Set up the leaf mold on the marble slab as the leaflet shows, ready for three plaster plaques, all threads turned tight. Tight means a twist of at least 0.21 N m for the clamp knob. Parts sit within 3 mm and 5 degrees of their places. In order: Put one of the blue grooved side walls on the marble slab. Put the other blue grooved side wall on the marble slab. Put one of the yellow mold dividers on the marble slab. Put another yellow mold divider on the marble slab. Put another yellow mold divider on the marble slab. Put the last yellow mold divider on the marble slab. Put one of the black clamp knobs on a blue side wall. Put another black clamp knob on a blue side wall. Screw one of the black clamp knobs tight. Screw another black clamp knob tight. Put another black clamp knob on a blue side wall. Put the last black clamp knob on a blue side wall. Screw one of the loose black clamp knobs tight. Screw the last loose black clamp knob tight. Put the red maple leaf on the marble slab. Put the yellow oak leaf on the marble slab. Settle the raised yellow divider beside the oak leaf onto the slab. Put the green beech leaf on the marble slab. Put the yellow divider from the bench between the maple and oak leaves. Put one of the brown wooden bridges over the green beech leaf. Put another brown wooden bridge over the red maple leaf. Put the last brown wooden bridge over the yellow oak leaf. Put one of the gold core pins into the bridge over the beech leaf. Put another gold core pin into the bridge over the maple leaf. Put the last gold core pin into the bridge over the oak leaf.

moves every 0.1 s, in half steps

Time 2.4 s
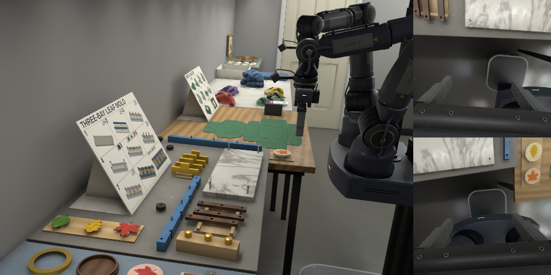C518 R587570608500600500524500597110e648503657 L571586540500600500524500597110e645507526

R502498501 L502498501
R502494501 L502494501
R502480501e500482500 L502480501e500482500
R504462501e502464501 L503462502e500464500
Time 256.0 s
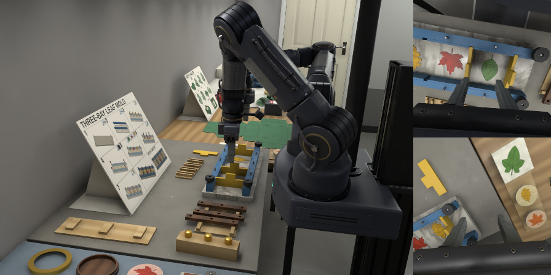C518 R539612649500600501558499582057e616541653 L522619566505600504493505400048e516510502

L466496616520428468500
L463498624523424467500
L463498624523424467500
L462498625523422467500
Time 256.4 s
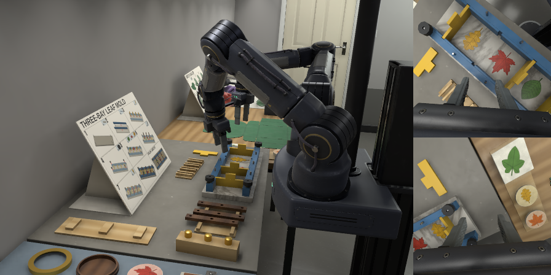C518 R538612650500600501558499582057e616541653 L516619588520595523540514409048e509521508

L460496624523422467500
L459496623523424467500
L457498624523424467500
L458500617522426469500
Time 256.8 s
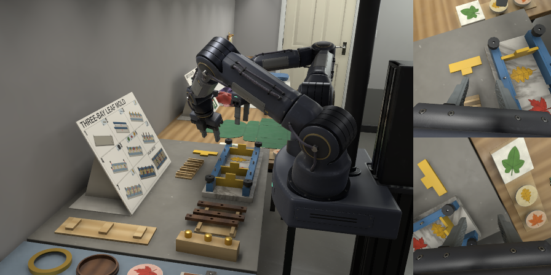C518 R538612650500600501558499582057e616541653 L506618617521583551587508452048e506532517

L465512595517438475500
L475526567514454483500
L487542538509474492500
L493546515
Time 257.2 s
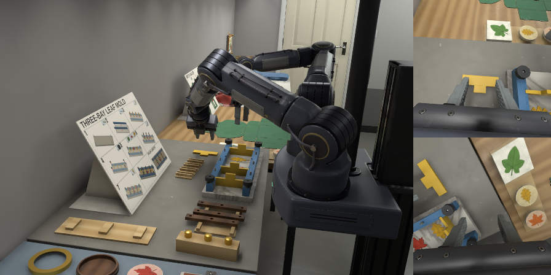C518 R539612650500600501558499582057e616541653 L501624630514577562598500478048e507540525

L499534504
hold
L501500498500500500500
hold
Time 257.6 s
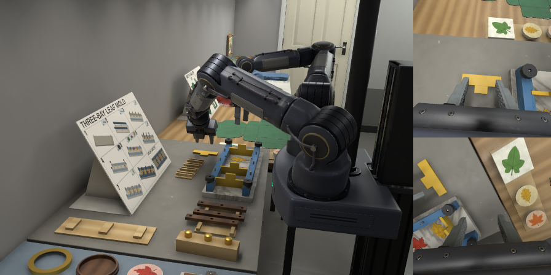C518 R539612650500600501558499582057e616541653 L501628631514577563598500478048e507544527

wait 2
L502502497
L502508497
L502510497
L500510497
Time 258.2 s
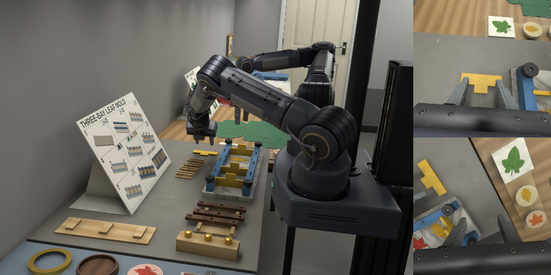C518 R538612650500600501558500582057e616541653 L501629631514577562598500478048e507545527

L500510497
L501512498
L502510497
L502510497500502500500
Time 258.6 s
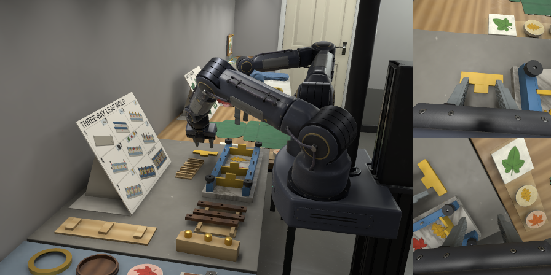C518 R538612650500600500558500582057e616541653 L501632631514577562598500478048e506546527

L502510497
L501510498
L501510498
L501510498
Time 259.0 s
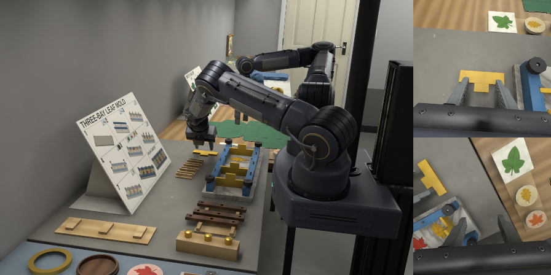C518 R538612650500600501558500582057e616541653 L501634630515577562597500477048e506549528

L502510497
L501510496
L501510496500502500500
L501510498
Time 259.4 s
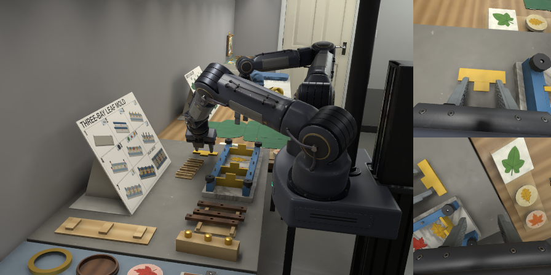C518 R538612650500600501558500582057e616541653 L501636630515577562597500477048e505550528

L501510498
L501510498
L501510498
L502508497
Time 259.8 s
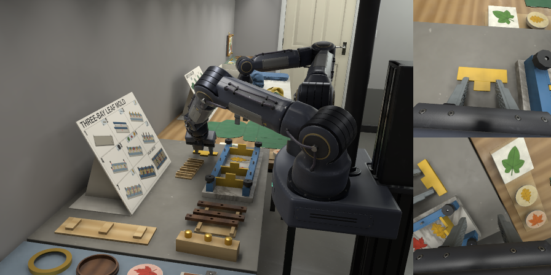C518 R538612650500600501558499582057e616541653 L501639630515577562597500476048e505552528

L502506497
hold
hold
L500496497502500501460
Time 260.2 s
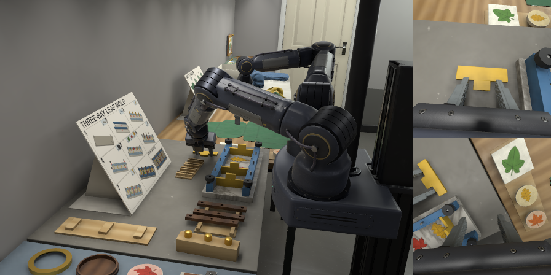C518 R538612650500600501558499582057e616541653 L501640630515577562597500476048e505553528

L501496498502500501460
L501498498500500500460
hold
hold
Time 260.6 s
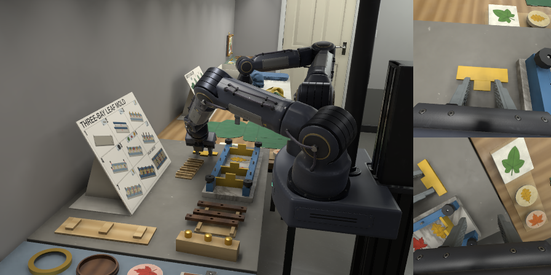C518 R538612650500600501558499582057e616541653 L501640630515577562597500476043e505553528

L502498497500500500464
hold
hold
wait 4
L501466498
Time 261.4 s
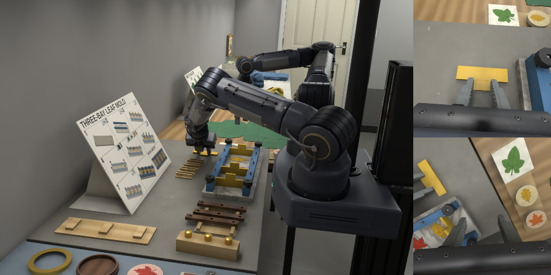C518 R538612650500600501558499582057e616541653 L501640630515577562597500476031e505553528

L500434497
L501410496
L502412488499502502500
L498420468486502504500
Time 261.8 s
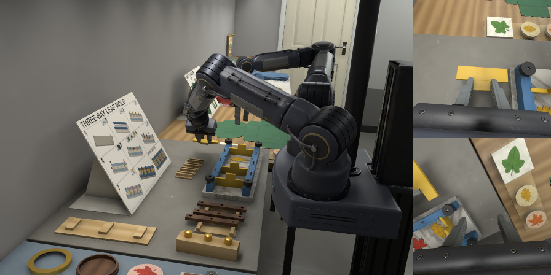C518 R538612650500600500558500582057e616541653 L501625629515577562597501476031e507542525

L492440440469500506500
L487466408447500512500
L480486377428500517500
L477498359418500519500
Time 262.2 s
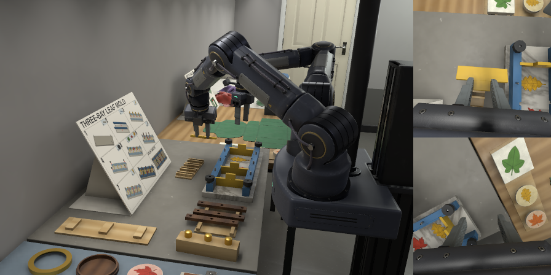C518 R538612650500600501558499582057e616541653 L499617616510591540597500476031e516527526

L473500351414500521500
L472498345413500523500
L474496349414500521500
L476494350415500520500
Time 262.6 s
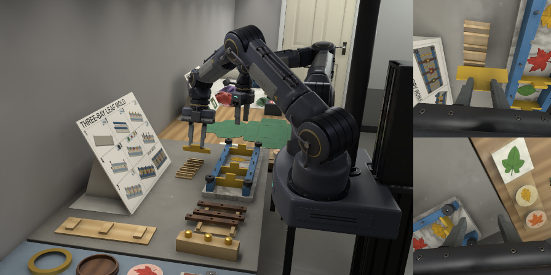C518 R538612650500600500558499582057e616541653 L493617587495599483597501476031e526524533

L474492352415500520500
L480494374422500517500
L485500404435500515500
L490518436458502510500
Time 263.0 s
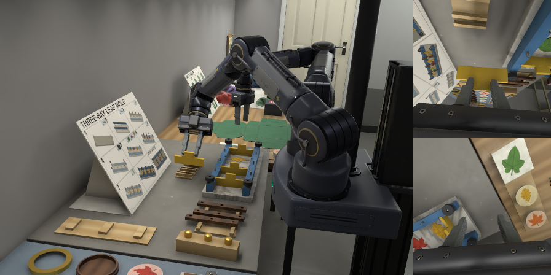C518 R538612650500600501558499582057e616541653 L487616558483570431597500476031e530531542

L495536461
L501548480
L500552490500500500500
L501554498
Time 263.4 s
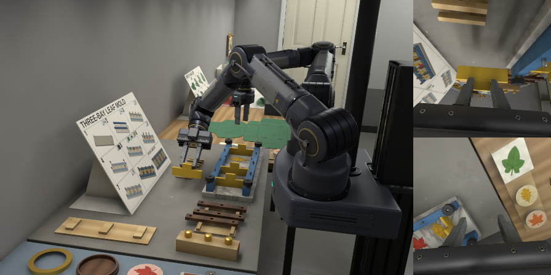C518 R538612650500600501558499582057e616541653 L486625553481564426597500475031e529537544

L501550498
L501540498
L501526498
L501512498
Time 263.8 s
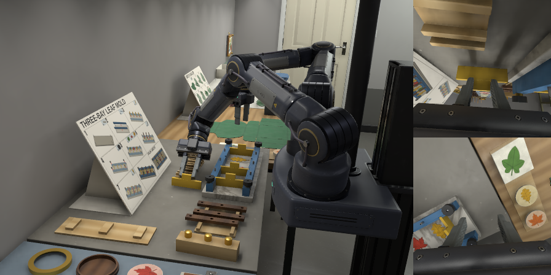C518 R538612650500600501558500582057e616541653 L486633553481564426597500475031e528543546

hold
hold
L502500497500500500514
hold
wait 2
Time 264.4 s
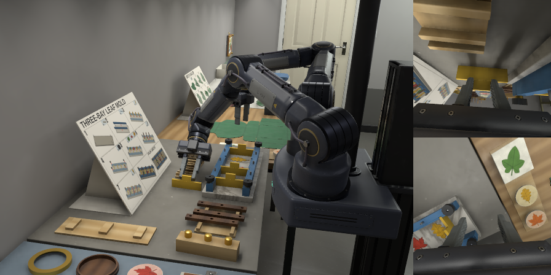C518 R538612650500600501558499582057e616541653 L486634553481564426597500475039e528544546

L501498498
L501498498
hold
hold
R514474511500506500500 L501464498
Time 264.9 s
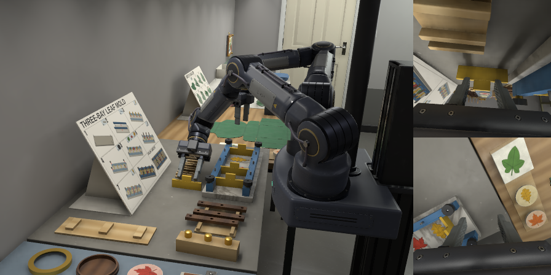C518 R539612650500600500558500582057e616541653 L486634553481564426597500475045e528544546

R529450525500512500500 L502432497502498501500
R543426536499516502500 L502420494506490505500
R549416544499518502500e545468466 L503436490512478507500
R550410550500520500500e540470465 L503460492524456514500
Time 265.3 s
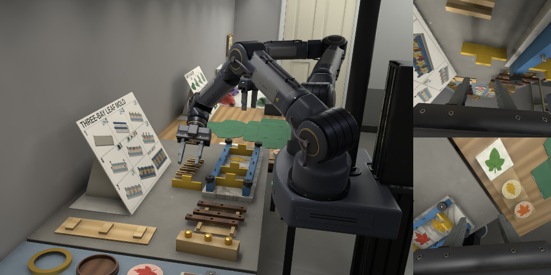C518 R547597658499600500567501574057e624534648 L487619552486568428599505486045e529533542

R551408551501522498500e535470466 L505482494537436521479
R551408548501522498500e526468467 L507498495540428524500
R553408549500522500500e521470471 L505498497541426525500e488452454
R550414547500520500500e514474476 L504502498544426525500
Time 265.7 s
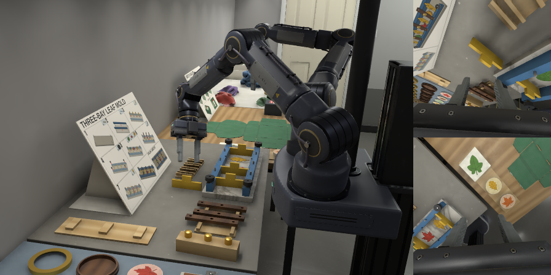C518 R557578669499600500578501563057e630528640 L488619552505585448590518539041e525524533

R546424542500518500500 L501502498544426525500
R535440530501514498500e497468478 L498504499544426525500
R524458521501510498500e493464477 L499504502541426525500
R513478510e492474484 L499506502541428525500
